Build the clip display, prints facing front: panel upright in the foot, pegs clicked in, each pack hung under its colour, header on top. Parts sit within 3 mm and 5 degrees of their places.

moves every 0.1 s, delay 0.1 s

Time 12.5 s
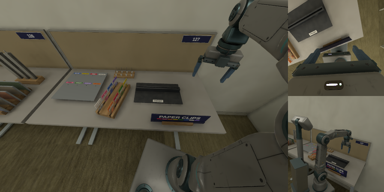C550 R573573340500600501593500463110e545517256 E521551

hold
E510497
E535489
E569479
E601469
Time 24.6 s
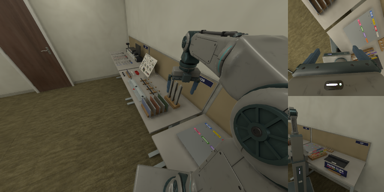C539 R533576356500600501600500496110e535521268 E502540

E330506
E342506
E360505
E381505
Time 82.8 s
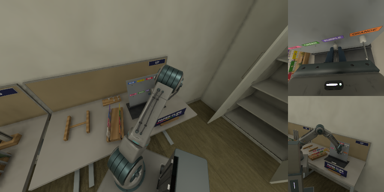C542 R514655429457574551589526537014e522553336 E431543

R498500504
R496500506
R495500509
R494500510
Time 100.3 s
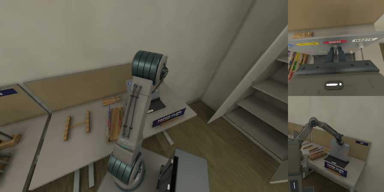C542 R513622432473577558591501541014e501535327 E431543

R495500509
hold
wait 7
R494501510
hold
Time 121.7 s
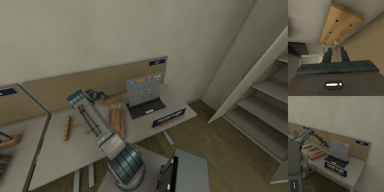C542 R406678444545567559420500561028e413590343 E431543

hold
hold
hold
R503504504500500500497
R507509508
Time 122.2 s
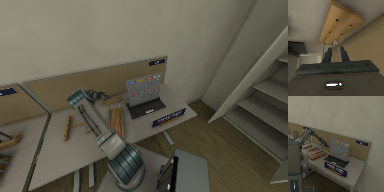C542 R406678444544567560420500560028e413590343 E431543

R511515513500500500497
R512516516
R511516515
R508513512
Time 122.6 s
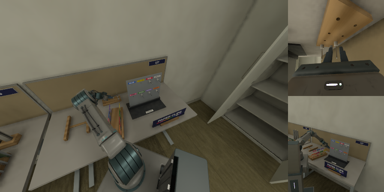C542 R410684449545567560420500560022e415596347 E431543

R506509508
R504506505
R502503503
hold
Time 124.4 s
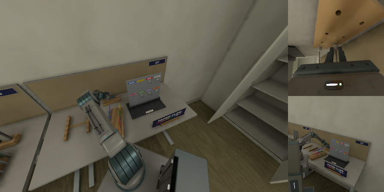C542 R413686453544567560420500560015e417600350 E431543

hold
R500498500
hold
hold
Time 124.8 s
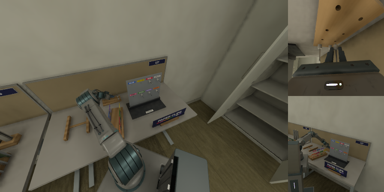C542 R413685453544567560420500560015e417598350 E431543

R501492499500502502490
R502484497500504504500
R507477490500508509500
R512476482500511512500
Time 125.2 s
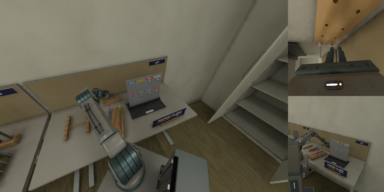C542 R413681452544568559421498562014e418595349 E431543

R515474477500513514500
R516475474500514515500
R518475472500515515500
R519475470499514515500
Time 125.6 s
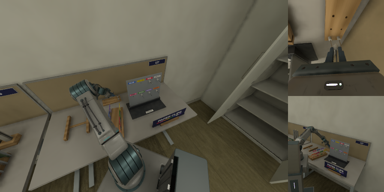C542 R419671444540576552435483574014e422577345 E431543

R519475470499514515500
R520475470499514515500
R520475470499514514500
R521475470499514514500
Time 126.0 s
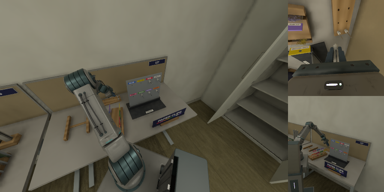C542 R428659429531585544460470587014e431558338 E431543

R522476470499514514500
R522477471499514515500
R522477472499514515500
R522477474500514515500
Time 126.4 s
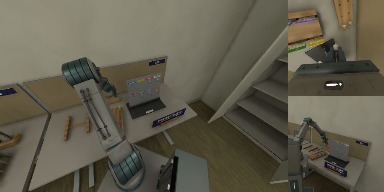C542 R435650418522590539482465592014e443543329 E431543

R524478476500514514500
R526479478500514514500
R527480480500514515500
R528481482500515515500
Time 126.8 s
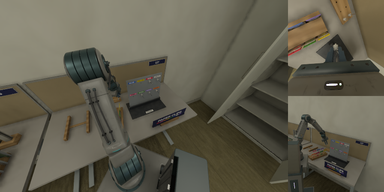C542 R447639407508593536513463592014e456532319 E431543

R530482485500514514500
R531483488500514514500
R533484492501514514500
R535486496502515514500
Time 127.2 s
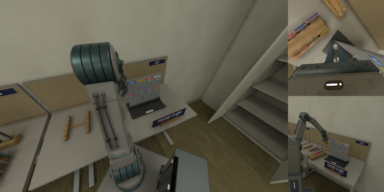C542 R459632400496593537539468586014e469525310 E431543

R537488500502514514500
R538490503502514514500
R539491507503515514500
R538493511504515514500
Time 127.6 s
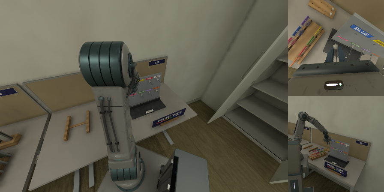C542 R476627400486590542562475574014e478523304 E431543

R537495514504514513500
R536497517504514513500
R533497519504515514500
R528498520504515514500
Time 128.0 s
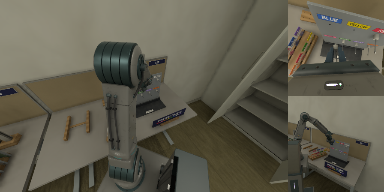C542 R490625405480585549578484560014e484524307 E431543

R519499519504514513500
R510499517503512512500
R502499516502508508500
R497500514501504504500
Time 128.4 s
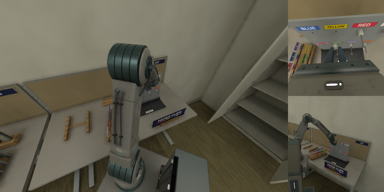C542 R499624414475577559591499541014e489526312 E431543

R496500509
hold
hold
hold
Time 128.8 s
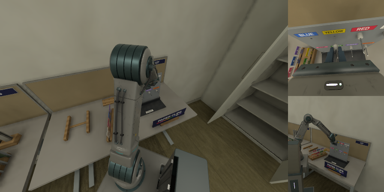C542 R498624417474576560592501539014e489528315 E431543

hold
R498498504499500500500
R497496507
R496496509499500499500
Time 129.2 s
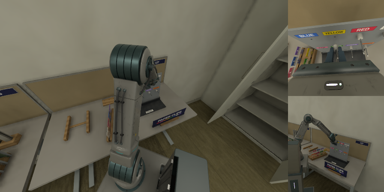C542 R497624418474576559592501539014e489528315 E431543

R496496509499500499500
R496496509
R496499507
R498500505
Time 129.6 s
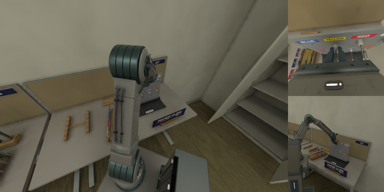C542 R496622422475577559592501539014e488528317 E431543

R498500503
R497500505
R495500508
R495500508
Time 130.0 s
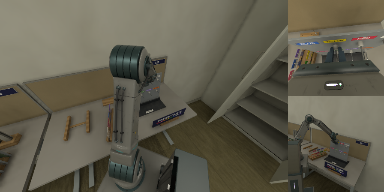C542 R495622423475577558592501539014e488529319 E431543

R495500509
R496501508
R496501508
hold
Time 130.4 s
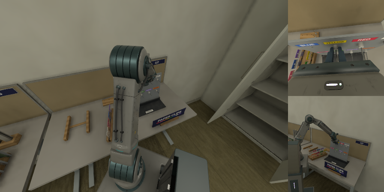C542 R494622425475578558592501539014e487529320 E431543

hold
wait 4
R497500505
R498500504
R499500503
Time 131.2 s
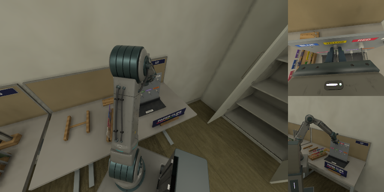C542 R494622424475578558592501539014e487529320 E431543

R499500502501500500514
hold
R500501502
hold
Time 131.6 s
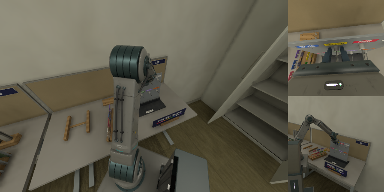C542 R494623424475577558592500539028e488529319 E431543

hold
hold
hold
R504494489
R509489480
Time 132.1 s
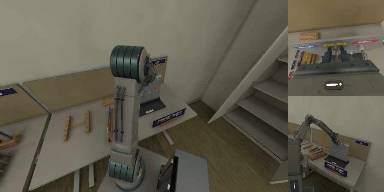C542 R495623424475577559592500539028e488529319 E431543

R511486475500499499500
R509486477499497498500
R501484483498493494500
R492479490498490489500
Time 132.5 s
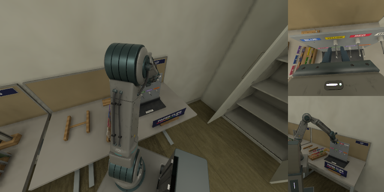C542 R498618417475577558592499540028e487526311 E431543

R481472497497488486500
R473467503497487486500
R468468509497486486500
R464471513497486486500
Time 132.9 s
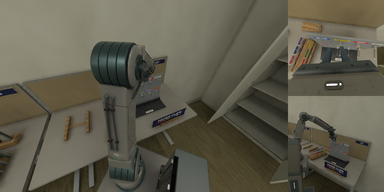C542 R491606414480584551582486556028e482523305 E431543

R462479516497486485500
R462487518497487485500
R464497519497487486500
R466505519497487486500
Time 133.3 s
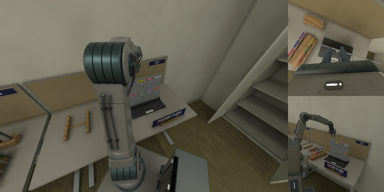C542 R476597420489589544564473572028e477525309 E431543

R468514518497487485500
R469520517497487485500
R471526516497487485500
R474530515497487485500
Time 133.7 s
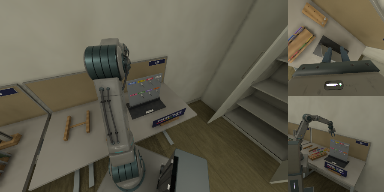C542 R462602428501593538543466584028e470530320 E431543

R475534513497488485500
R476537511497488485500
R477539510497488485500
R478540509497487485500
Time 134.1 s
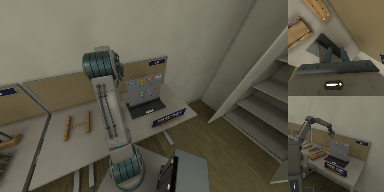C542 R451616434514593534519463591028e460537331 E431543

R478542507497487485500
R479542506497488485500
R479542506498488485500
R480542505498488485500
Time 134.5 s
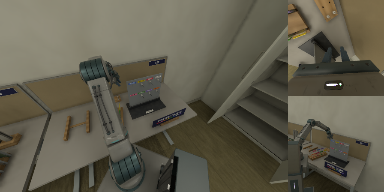C542 R442633437528590533494467594028e449548339 E431543

R479542504497488485500
R480542503497488485500
R480541502498487485500
R480540501498487484500
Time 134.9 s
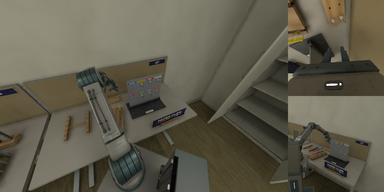C542 R434649439540585535473474593028e436561345 E431543

R480538501497488484500
R480537501497488485500
R482534501498488486500
R485529500498489487500
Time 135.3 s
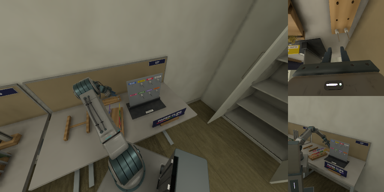C542 R426666440552576540452487587028e424578347 E431543

R489521501499492490500
R494513502499494493500
R499506501
hold
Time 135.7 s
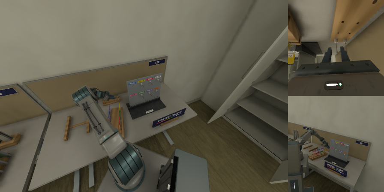C542 R420678440558567546438499579028e418589347 E431543

hold
hold
hold
R504504503500500500497
R508509507
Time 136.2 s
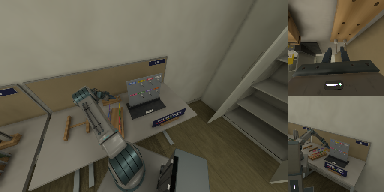C542 R420678441558567546438500578028e418589347 E431543

R513515511
R515517512
R514516511500500500497
R511514509
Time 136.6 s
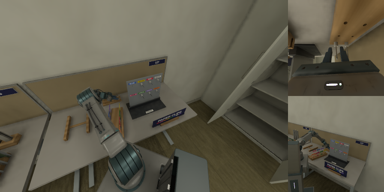C542 R426685445558567546438500578022e419594350 E431543

R508509507
R505506505
R503502503
hold
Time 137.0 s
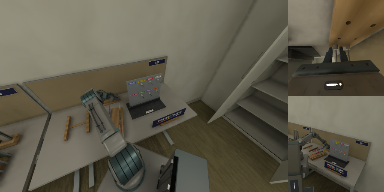C542 R429688448558567546438500579022e421598353 E431543

hold
R500500500500500500497
R500500500500500500496
hold
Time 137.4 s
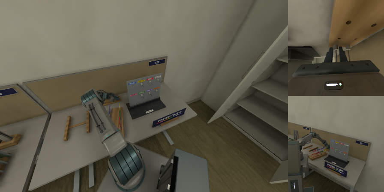C542 R429688448558567546438500579018e421599353 E431543

R500500499500500500497
hold
R500500500500500500497
hold
R500500500
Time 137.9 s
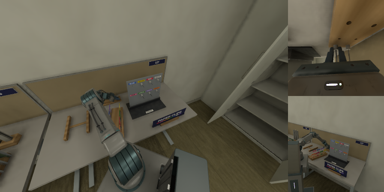C542 R429688447558567546438500579015e421598353 E431543

R500499500500500500496
R500496500500500500509
R500493500
R500491500
R500491500
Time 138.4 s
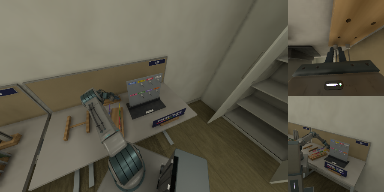C542 R429687448558567546438500579015e422597353 E431543

hold
hold
R500500499
hold
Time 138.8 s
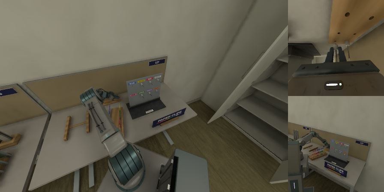C542 R429685448558567546438500579015e422596353 E431543

R500498500500500500490
R500489499500499499500
R499477497
R495465488502501503500
